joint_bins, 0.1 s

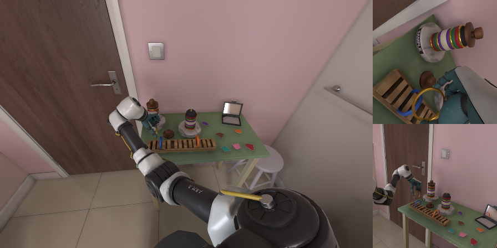R joints 50 -3 63 -37 -97 16, 585 -310 129, -41 -28 -87, 81 -56 -20, 42, tips 15 7 124, 15 85 126, 6 44 65, -9 40 58, -21 40 53. Torso joints 302. Head -41 38. Camera 92 -59 650, 55 -52 -66, -66 -75 5

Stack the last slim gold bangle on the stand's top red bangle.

126 138 141 148 125 130 74 128 128 128 128 128 128 128 128 128 128 128 128 128 128 128 128 128 128
